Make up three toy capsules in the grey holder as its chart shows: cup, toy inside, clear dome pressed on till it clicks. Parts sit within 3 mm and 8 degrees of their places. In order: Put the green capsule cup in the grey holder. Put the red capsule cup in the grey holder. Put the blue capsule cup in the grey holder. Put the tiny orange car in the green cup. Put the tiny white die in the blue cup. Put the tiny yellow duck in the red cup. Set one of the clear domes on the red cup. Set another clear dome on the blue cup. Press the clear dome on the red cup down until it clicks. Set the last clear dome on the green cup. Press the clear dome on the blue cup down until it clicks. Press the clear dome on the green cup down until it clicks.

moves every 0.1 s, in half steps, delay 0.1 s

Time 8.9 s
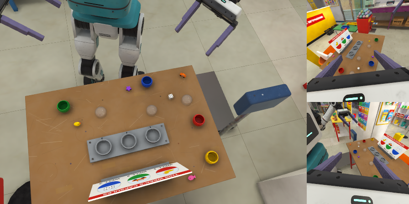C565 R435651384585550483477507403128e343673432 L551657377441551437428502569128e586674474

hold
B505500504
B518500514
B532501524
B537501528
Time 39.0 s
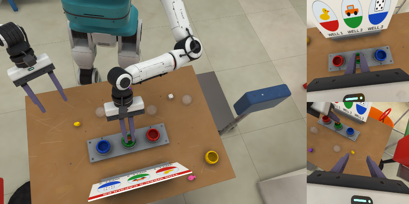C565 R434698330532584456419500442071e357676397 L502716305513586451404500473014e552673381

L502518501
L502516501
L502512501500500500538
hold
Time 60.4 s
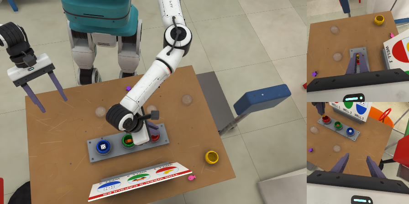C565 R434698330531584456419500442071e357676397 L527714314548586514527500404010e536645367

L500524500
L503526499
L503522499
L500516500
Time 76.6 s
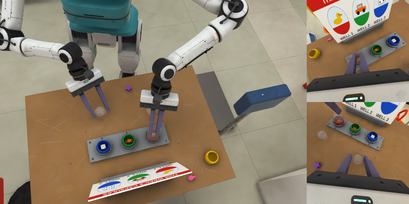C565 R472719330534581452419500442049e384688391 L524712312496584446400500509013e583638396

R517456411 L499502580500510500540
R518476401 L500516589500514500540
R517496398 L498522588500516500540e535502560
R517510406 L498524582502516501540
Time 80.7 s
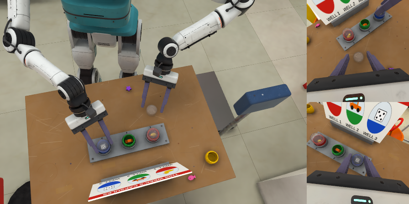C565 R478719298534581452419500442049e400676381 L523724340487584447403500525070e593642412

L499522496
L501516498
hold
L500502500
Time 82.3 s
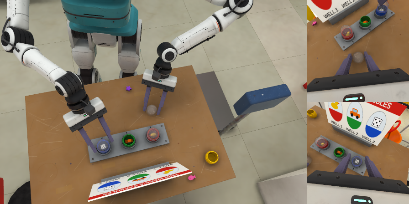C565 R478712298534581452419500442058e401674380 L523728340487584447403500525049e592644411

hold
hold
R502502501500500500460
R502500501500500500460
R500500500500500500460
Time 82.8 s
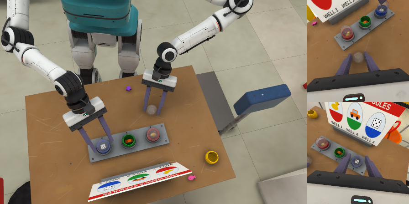C565 R478711298534581452419500442058e401673379 L523728340487584447403500525049e592644411

hold
hold
hold
hold
R500500500500500500470
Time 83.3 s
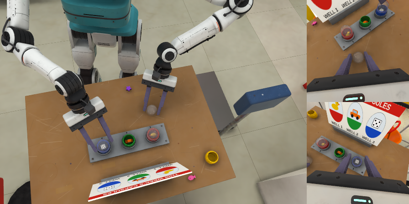C565 R478711298534581452419500442032e401673379 L523728340487584447403500525049e592644411

hold
hold
hold
hold
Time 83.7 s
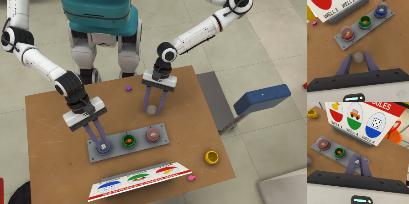C565 R478711298534581452419500442013e401673379 L523728340487584447403500525049e592644411

R500502500
R500508500
R500516500
R498516499
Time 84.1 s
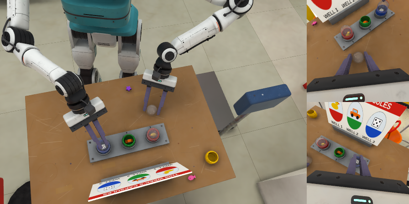C565 R478713298534581452419500442013e401674380 L523728340487584447403500525049e592644411

R498512499
R497514501
R497518501
R496522501
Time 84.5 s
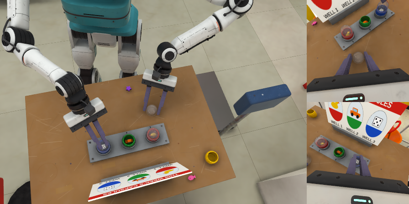C565 R478713298535580451419500442013e400674380 L523727340487584447403500525049e592644411

R495526503
R495530503
R495536503
R493540502
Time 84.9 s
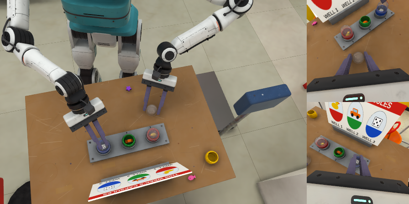C565 R478713298536579450419500441013e400675380 L523727340487584447403500525049e592644411

R492542504
R492544504
hold
hold
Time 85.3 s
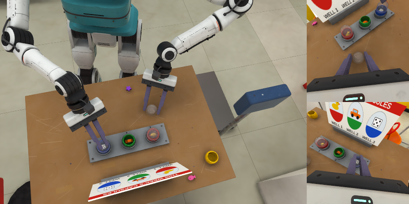C565 R478713298536578450419500441013e399675381 L523727340487584447403500525049e592644411

hold
hold
L500504494
hold
hold
L501502496
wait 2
R491546503
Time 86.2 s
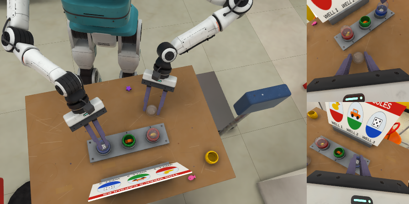C565 R478713298536578450419500441013e399676381 L523727340487584447403500525049e592644411

R491550503
R491554503
R491554503
R491556503509502505500
hold
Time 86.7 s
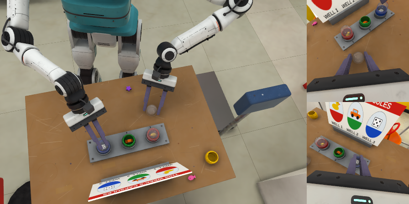C565 R478714298537578449419500441013e399676381 L523727340487584447403500525049e592644411

hold
R497528503 L498478493
R501500504 L494452485e501478498
R492462510 L482436471
R478428520503500503540 L468430456
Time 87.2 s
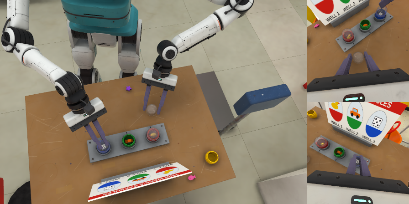C565 R478713299534581452419500442013e399673380 L522721337487584447403500525049e592640409

R452430537502500501540 L460442438
R428452552504500501540 L451462425
R415474558504500501540e423516523 L446482416e448488423
R414484562503500503540e423520529 L446496416e441492425
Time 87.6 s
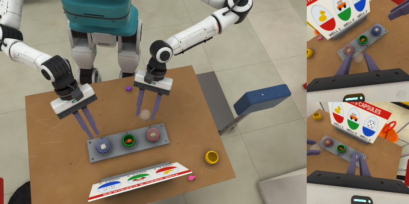C565 R466699308534581453418500442030e385673381 L512709323487584448403500525049e582637394

R413492564503500503540 L450514422
R413498564504500501540 L455526432
R414502562506500502540 L470534452
R420506557505498504540 L482534471
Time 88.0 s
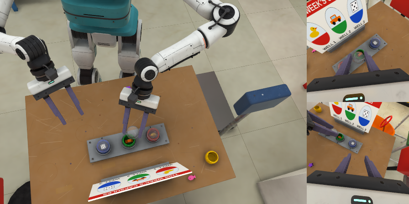C565 R447697321533582454418500442076e367676390 L502713307487584448403500525049e570639382

R433508549503498503540 L494522487
R449506538502500501523
R474504521
hold
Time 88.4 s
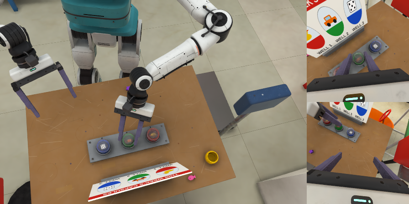C565 R434698331532583455419500442128e357677398 L500716304487584447403500525049e569641381

hold
hold
R498500499
hold
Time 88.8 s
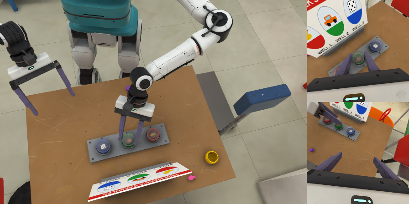C565 R434698331532584456419500442128e357677398 L500716304487584447403500525049e569641381

hold
L501500503
hold
hold
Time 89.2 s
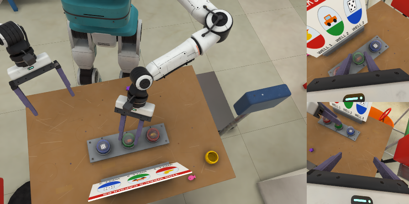C565 R433698331532584456419500442128e357677398 L500716305487584447403500525049e569641381

hold
L500506500
L499510502
L499512502
L499510502
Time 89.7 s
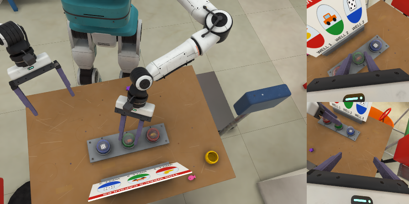C565 R434698331532584456419500442128e357677398 L500718305487584447403500525049e569642381

L500508500
L500506500
hold
hold
L500500500502500501509
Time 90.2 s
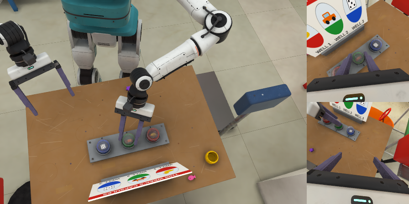C565 R434698331532584456419500442128e357677398 L500719305487584447403500525049e569642381

L500496500502502501500
L500494500500514500500
L498494499500526500500
L497500501500532500509e515486511
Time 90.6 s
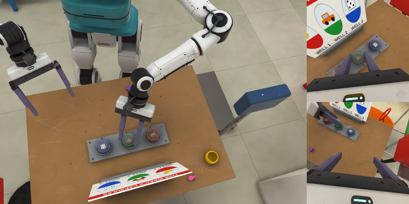C565 R433698331532584456419500442128e357677398 L500718305483584448405500532050e571641383

L497502501500530500500
L500502500500518500509
L500506500
L500510500
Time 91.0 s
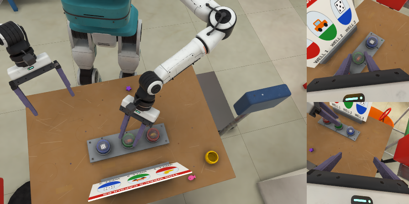C565 R433698331532584456419500442128e357677398 L500718305474584452412500548050e572640384

L500508500
L500504500
L499502502500500500509
hold
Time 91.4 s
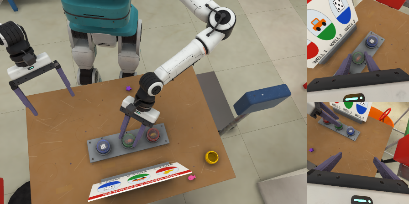C565 R434698331532584456419500442128e357677398 L500719305474584452412500548050e572640384

L500502500
L500502500500500500505
hold
L500500500500500500510
L500500500500500500507
hold
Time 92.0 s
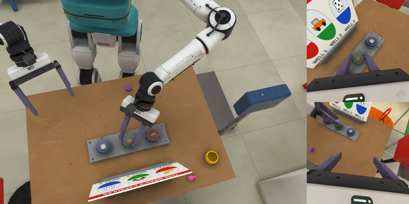C565 R434698331532584456419500442128e357677398 L500719305474584452412500548049e572640384

hold
hold
hold
L500496500
L499474497
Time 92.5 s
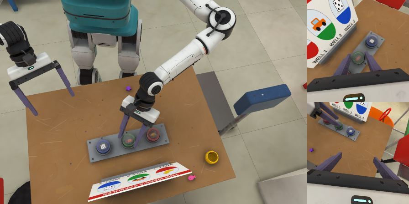C565 R434698331532584456419500442128e357677398 L500719305474584452412500548057e572640384

L499456497
L499462497
L501478498
hold
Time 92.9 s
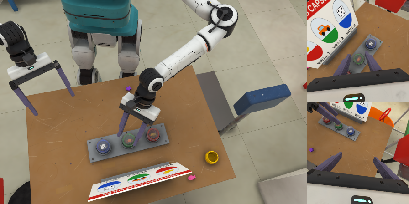C565 R433698331532584456419500442128e357677398 L500712305474584452412500548057e573638384

L500498500
L500500500500500500460
L500500500500500500460
L500500500500500500460
hold
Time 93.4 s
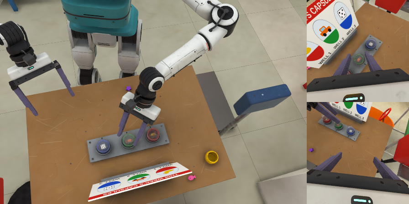C565 R433698331532584456419500442128e357677398 L500711305474584452412500548047e573637384

L500500500500500500477
hold
hold
hold
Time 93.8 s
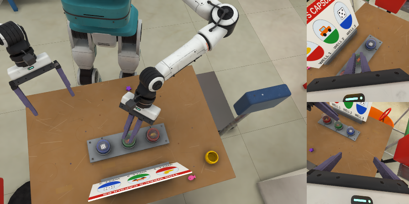C565 R434698331532584456419500442128e357677398 L500711305474584452412500548017e573637384

hold
hold
hold
L500508500
L500514500
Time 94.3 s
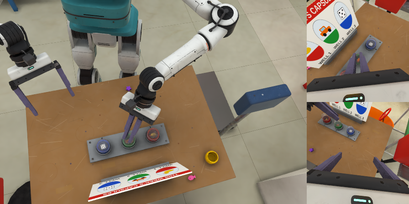C565 R433698331532584456419500442128e357677398 L500713305474584452412500548013e573638384

L500514500
L499512502
L501512503
L503516503
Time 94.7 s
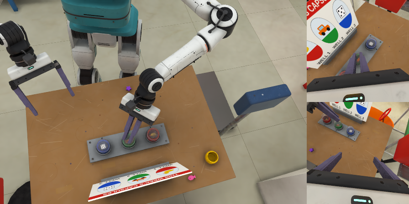C565 R433698331532584456419500442128e357677398 L500713304474583451412500548013e573639384

L503520503
L503524505
L503528505
L504532506
